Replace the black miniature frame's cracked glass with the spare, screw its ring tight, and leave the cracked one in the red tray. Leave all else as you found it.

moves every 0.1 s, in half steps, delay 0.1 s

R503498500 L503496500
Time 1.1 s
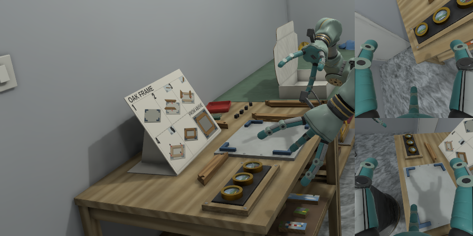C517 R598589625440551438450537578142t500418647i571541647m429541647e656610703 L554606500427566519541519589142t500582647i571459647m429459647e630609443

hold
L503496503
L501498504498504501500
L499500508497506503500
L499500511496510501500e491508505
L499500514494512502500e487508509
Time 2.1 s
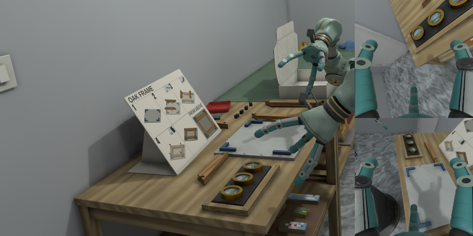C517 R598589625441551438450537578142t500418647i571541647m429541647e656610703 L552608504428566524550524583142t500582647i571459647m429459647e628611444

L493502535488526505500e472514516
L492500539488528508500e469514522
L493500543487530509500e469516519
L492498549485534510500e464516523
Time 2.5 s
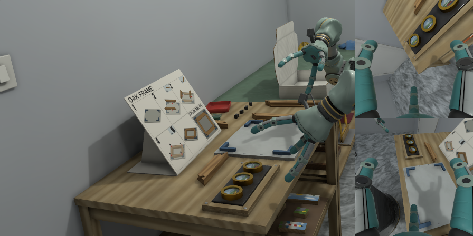C517 R598589625441551438450537578142t500418647i571541647m429541647e656610703 L551608510430565530561532572142t500582647i571459647m429459647e623613447

L492496555482536513500e460512524
L490494559482538513500e455512528
L491492563480540517500e452510533
L492488565479544518500e451508535
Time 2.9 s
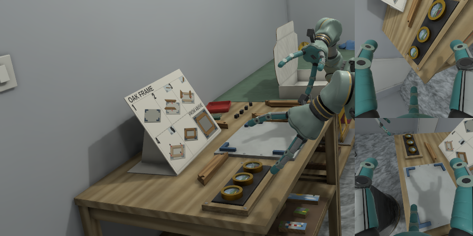C517 R598589625440551438450537578142t500418647i571541647m429541647e656610703 L549608520433564538572544554142t500582647i571459647m429459647e617616451

L494484569477546520500e448504535
L495482573476546521500e445498537
L496478575476548524500
L499474578473548526500
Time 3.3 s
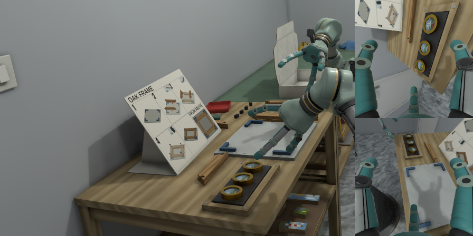C517 R598589625441551438450537578142t500418647i571541647m429541647e656610703 L547606532438562547577558525142t500582647i571459647m429459647e608616457

L499472578472550529500e442484543
L501470578469550532500e442476543
L503468577468550533500e443472541
L507464576466550534500e443464544
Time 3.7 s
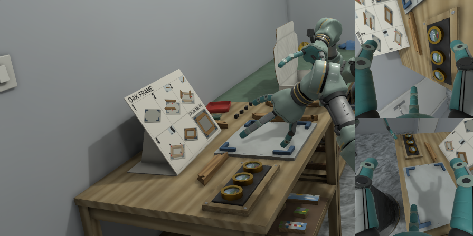C517 R598589625441551438450537578142t500418647i571541647m429541647e656610703 L547602546442561554568573491142t500582647i571459647m429459647e598613464

L509464574465550536500e446458541
L511462570465550536500e449454542
L512462566463548537500e453450538
L513462560462546538500e458444537
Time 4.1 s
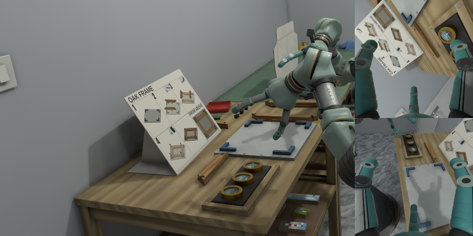C517 R598589625440551438450537578142t500418647i571541647m429541647e656610703 L548596559446561558543579457142t500582647i571459647m429459647e588605471

L512464556462544538500e462440536
L512464550462542538500e468436530
L512466545462540538500e472436532
L511464541459538538500e474434531
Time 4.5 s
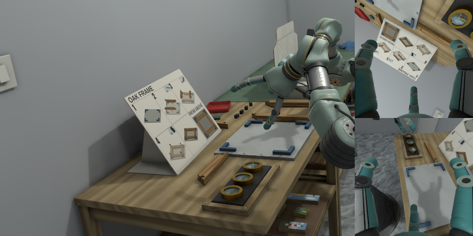C517 R598589625441551438450537578142t500418647i571541647m429541647e656610703 L550590569447562558509572431142t500582647i571459647m429459647e582594477

L509466535460536537500e478432527
L508468528462532536500e487432522
L508470522462530533500e492432518
R503498500 L506470516462528533500e496432517
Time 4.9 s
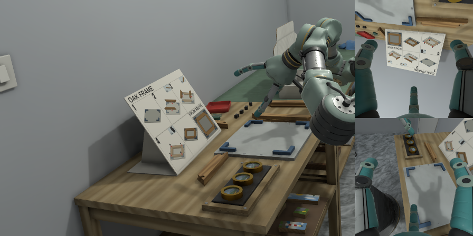C517 R598589625441551438450537578142t500418647i571541647m429541647e656610703 L551585575445563554478552417142t500582647i571459647m429459647e578582481

L503470513464524531500e497436518
L502472509467522529500e502440514
L502474506467520526500e502446514
L501476502470518523500e506448510
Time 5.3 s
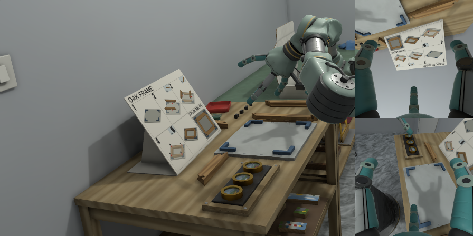C517 R598589625441551438450537578142t500418647i571541647m429541647e656610703 L551580577440564549458527413142t500582647i571459647m429459647e578570484

L500476500471514522500e505454509
L500478497474512519500e508456506
L499480496478510517500e508462506
L499484496481510514500e508468506
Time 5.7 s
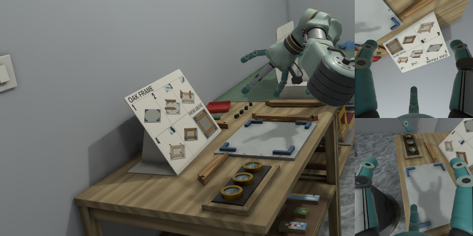C517 R598589625441551438450537578142t500418647i571541647m429541647e656610703 L551577577436563543448506415142t500582647i571459647m429459647e579561485

L499484496484508512500e507474505
L500488497485506510500e504478505
L502490496488504508500e504484505
L503492497492502507500e501490504
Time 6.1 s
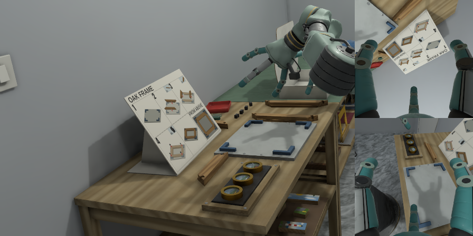C517 R598589625441551438450537578142t500418647i571541647m429541647e656610703 L550574576433563540444493417142t500582647i571459647m429459647e581556485

L503494497
L502494499
hold
hold
hold
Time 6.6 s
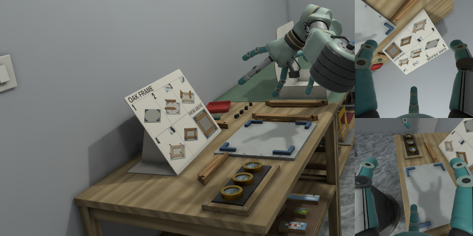C517 R598589625441551438450537578142t500418647i571541647m429541647e656610703 L550574576432562539444490418142t500582647i571459647m429459647e581554486

hold
L504496499
hold
hold
L504496499
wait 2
B500500501
B503503510
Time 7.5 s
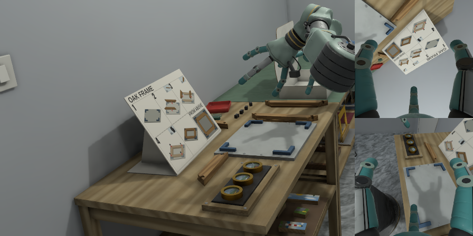C517 R598589625441551438450537578142t500418647i571541647m429541647e656610703 L550574576432562539444490418142t500582647i571459647m429459647e581554485

B507509526
B511516544
B514520555
B514521557
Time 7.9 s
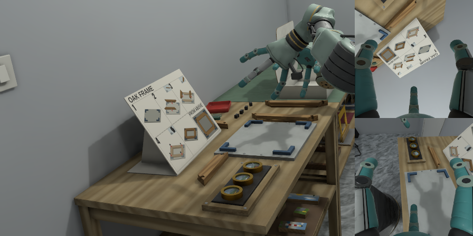C517 R590589615446550433443537573142t500418647i571541647m429541647e644610698 L546573562429562532451489413142t500582647i571459647m429459647e584554477

B512518549
B508512532
B504503516
B505494516
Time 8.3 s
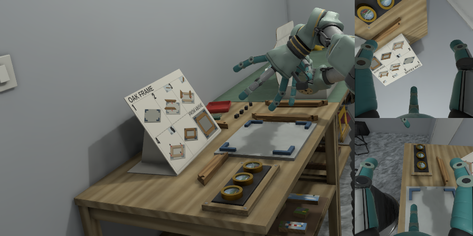C517 R578589597455551427435537566142t500418647i571541647m429541647e620610686 L541574538426562524462491408142t500582647i571459647m429459647e591554458

B510485530
B517478548
B522473561
B524472567
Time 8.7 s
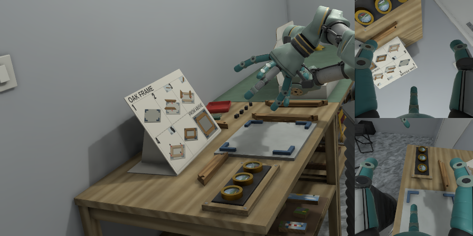C517 R573589596462551423429537559142t500418647i571541647m429541647e608610687 L542573534424562517471490405142t500582647i571459647m429459647e597554458

B523473565
B520476556
B514482541
B508490523
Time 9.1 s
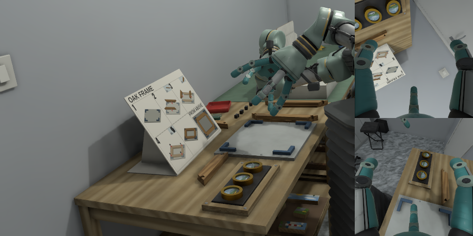C517 R561589589476551417419537546142t500418647i571541647m429541647e580610685 L541574523422562503488490401142t500582647i571459647m429459647e610554457

hold
hold
L503498497
hold
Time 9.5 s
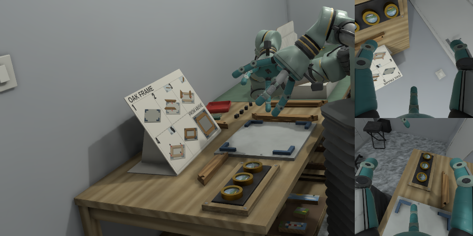C517 R560589587478551417418537544142t500418647i571541647m429541647e573610683 L542573521422562501491490401142t500582647i571459647m429459647e613554457

hold
R497488505504512489500t500505500i496498500m504498500 L500496506482518500500t500495500i495503500m505503500
R492476507510526478500t500512500i490494500m510494500 L499496511460536500500t500488500i489506500m511506500
R479460515518542469500t500511500i490494500m510494500 L497516527436558500500t500488500i490506500m510506500
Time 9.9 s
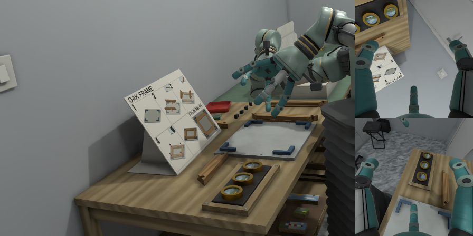C517 R560588588477552418421539547141t500421647i568539647m432539647e573609683 L542573522422563502485485402141t500579647i568461647m432461647e613554457

R463454524522552468500t500509499i491495499m509495499 L491542542422570501500t500491500i491505500m509505500
R448450535523556475500t500506500i491495500m509495500 L489570557416576501500t500494500i490506500m510506500
R442450540524556482500t500505500i490495500m510494500 L488582566415576500500t500495500i490506500m510506500
R442450540523554490500t500506500i490494500m510494500 L492584570415576500500t500495500i491505500m509505500
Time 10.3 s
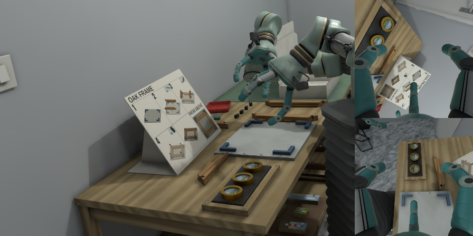C517 R552581592465567435447544573113t500434647i555532647m445532647e568592682 L540582529423564505450445433112t500566647i554469647m445469647e607557460

R443452538521554497500t500507500i490494500m510494500 L498582571416578498500t500493500i490506500m510506500
R445454537520552504500t500508500i490494500m510494500 L501580568417580495500t500492500i491505500m509505500
R446458536518550508500t500508500i491495500m509495500 L504580565420582490500t500492500i496502500m504502500
R457472529516544513500t500508500i496498500m504498500 L502580564423582482500t500492500i497502500m503502500
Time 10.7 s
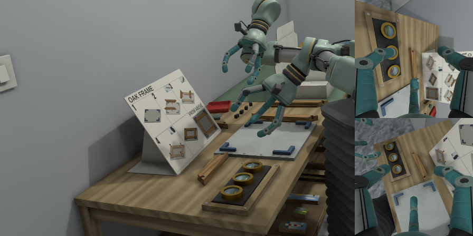C517 R541573600449575458475534591089t500443647i543525647m457525647e568572681 L539597541427568507432427496089t500557647i543475647m457475647e596563467

R470488521515538514500t500508500i497498500m503499500 L498580562428582475500t500496500i499500500m501500500
R485502510512530514500t500509500 L496578559433582468500t500495500i488507498m512507498
R494508505508522512500t500505499i488493498m512493498e503474492 L495574555439582463500t500499500i499501500m501501500
R500508500505512509500t500502500i499500500m501499500 L497566548448582458500t500493499i493504499m507504499
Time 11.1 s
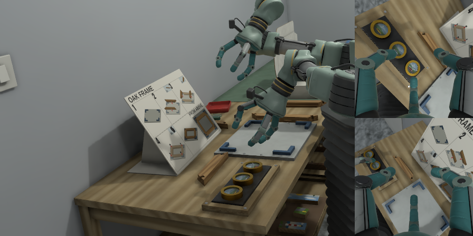C517 R535572604436573477494525597076t500453647i539523647m461523647e570562679 L539612552443582507436450559075t500551647i537478646m463478646e587568478

Rt500501500i502501500 L497558539455580454500t500498500i505497501m495497501e459536559
R503498500 L496550530462580453500
L496544522469580452500t500501500i505497500m495497500
L496536514478572453500
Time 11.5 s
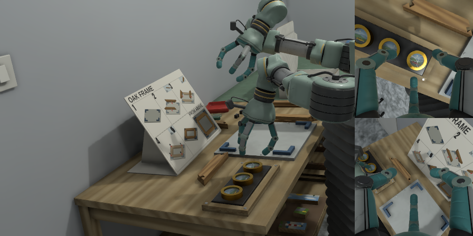C517 R535573604433572481497523597073t500455647i538522647m462522647e570559679 L539623559470595504466486593078t500548647i540477647m460477647e579572489

L498526510485564458500
L498516504491548465500e480532544
L501510502495536476500e485534534
L502506499498520486500e490532522
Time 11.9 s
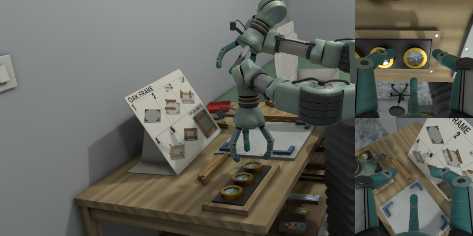C517 R535573604433572480497523597074t500455647i539522646m462522647e570559679 L539628560496600501500499600080t500548647i542476646m458476646e575577498

hold
hold
hold
hold
hold
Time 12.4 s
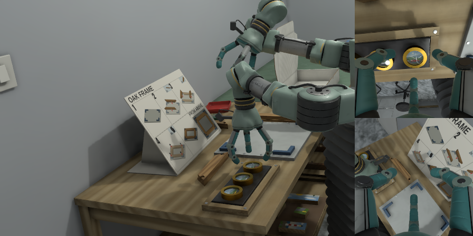C517 R535573604433572480497524597074t500455647i539522646m462522647e570559679 L539629560500600500507500600080t500548647i542476646m458476646e574580500

hold
R503496497 L503498497
R505496496 L502498496
hold
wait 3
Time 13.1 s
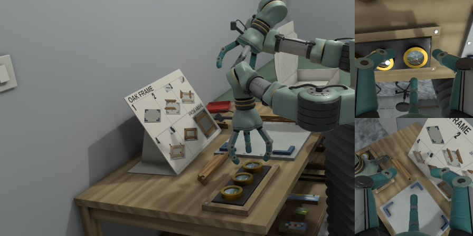C517 R535573604433572480497523597074t500455647i539522646m462522647e570559679 L539629560500600500506500600080t500548647i542476646m458476646e574580499

L506512500t500495500i496503500m504503500
L508528503e497540508
L510538502t500495500i496502500m504502500e498556507
L507536502t500495500i496502500m504502500e498546507
L503524500t500495500i496502500m504502500e501530502
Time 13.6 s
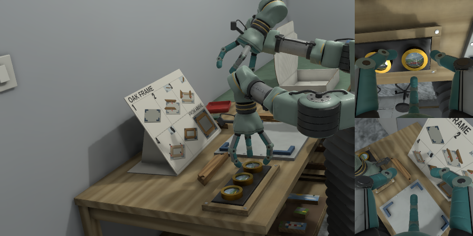C517 R535573604433572480497523597074t500455647i539522646m462522647e570559679 L539633560500600500506500600072t500543647i538478646m462478646e574585500

L503516500t500495500i496502500m504502500
Lt500495500i496502500m504502500
Lt500495500i496502500m504502500
Lt500495500i496502500m504502500
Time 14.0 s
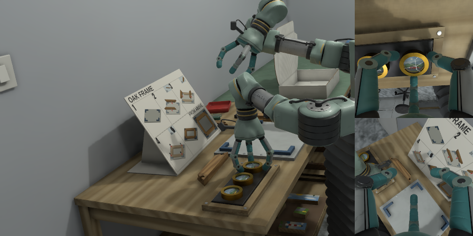C517 R535572604433572480497524597074t500455647i539522646m462522647e570559679 L540637560500600500506500600061t500537647i534480647m466480647e574589500

Lt500500499i496502500m504503500
Lt500501500i496503500m500501500
L502498499500496500500t500495499i496503499m505503499
L502498499500478500500t500485496i486508495m515509495
L502498499500452500500t500478492i476513489m525514489
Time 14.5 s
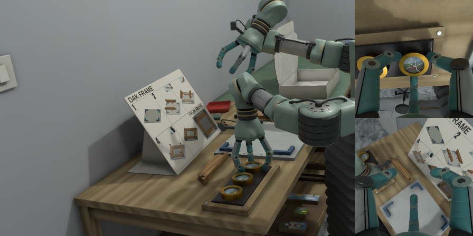C517 R535573604433572480497523597074t500455647i539522646m462522647e570559679 L539637560500600500506500600056t500536647i531483647m468482647e574589500

L502496499498418501500t500477491i473515487m527517487
L502496499498390501500i472512488m524519488
L502494499498372501500i471511488
L503494497500366500500t500478492
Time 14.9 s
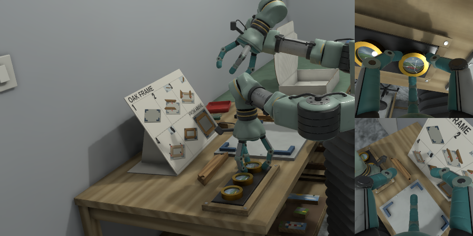C517 R535573604433572480497524597074t500455647i539522646m462522647e570559679 L539637561500600500465500594052t500533646i531485646m472480646e574585499

L503494497501366502500
L504494499501366502500
L503494500500366500500
L503494500500366500500
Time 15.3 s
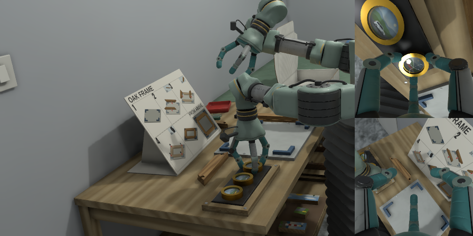C517 R535573604433572480497523597074t500455647i539522646m462522647e570559679 L539637560500600500408500539052t500533646i529483646m470482646e574576499

L501494502500366500500
L501494502498368501500
L503494500498368501500
L502494499498368501500
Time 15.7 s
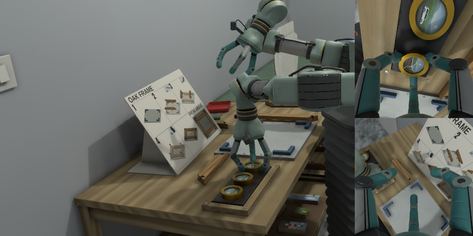C517 R535573604433572480497523597074t500455647i539522646m462522647e570559679 L540637560500600500408500460052t500533646i529483646m470482646e575568500

L500494500500366500500
L500494500500366500500
L500494500500366500500
L500494500500366500500e508450528
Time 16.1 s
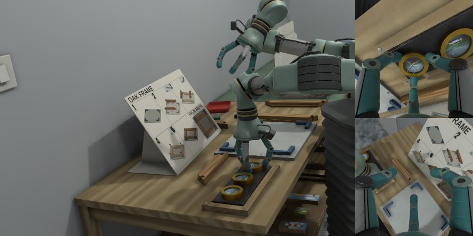C517 R535572604433572480497523597074t500455647i539522646m462522647e570559679 L540637560500600500465500406052t500533646i529483646m470482646e576560502

L500494500498368501500m525519488
L500494500498368501500
L499492498498368501500e503476519
L499494498500366500500e499492508
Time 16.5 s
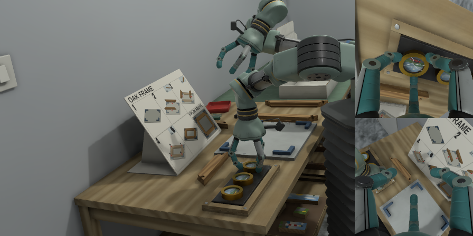C517 R535573604433572480497523597074t500455647i539522646m462522647e570559679 L540637560500600500544500410052t500533646i529483646m470483646e578551507

L499494498501366502500e498502501
L500494497501366502500e498502501
L502494499500366500500e497508500
L500494497500366500500e498504501
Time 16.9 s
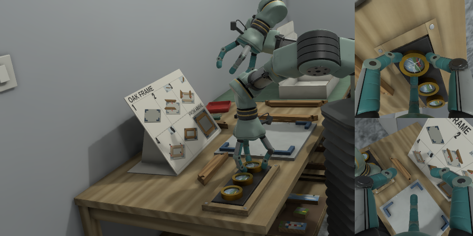C517 R535573604433572480497523597074t500455647i539522646m462522647e570559679 L540637561500600500595500470052t500534646i528484646m469483646e578549508

L502496499500366500500e498504501
L502496499500368500500e500502500
L502494499500368500500e498504501
L502494499500368500500
